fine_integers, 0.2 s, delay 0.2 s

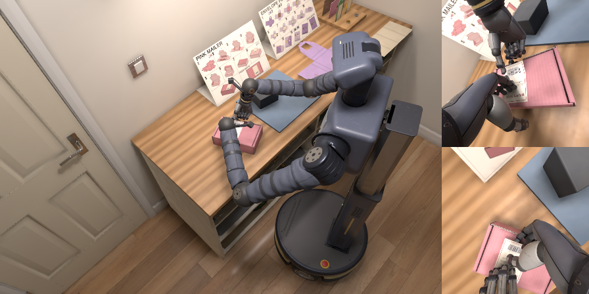R 561 -88 911, 26 72 -65, 0 -67 -74, 13, tips 15 28 125, 15 69 125, 6 44 72, -10 40 64, -22 39 59. L 523 9 905, -4 9 -99, -48 87 10, 72, tips 15 -4 124, 21 -90 125, 5 -91 125, -13 -91 121, -27 -92 108. Base. Camera 29 816 2184, 33 -47 -82, -89 -45 -11
56063,-8773,91117,-22892,1373,-3023,1281,1496,2846,12459,1466,6901,12463,635,4353,7199,-1023,4017,6403,-2163,3890,5882,52333,947,90549,7841,-30195,-1604,7191,1494,-351,12427,2105,-8973,12520,457,-9112,12485,-1253,-9099,12124,-2726,-9217,10782,0,0,0

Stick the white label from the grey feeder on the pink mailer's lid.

56102,-8526,91390,-22907,1383,-2991,1210,1501,2871,12409,1437,6743,12588,628,4357,7399,-1024,4017,6527,-2130,3901,5901,52291,1117,90029,7804,-30092,-1868,7137,1491,-363,12429,2114,-9035,12539,461,-8953,12580,-1250,-9115,12124,-2736,-9195,10782,-1,0,-2
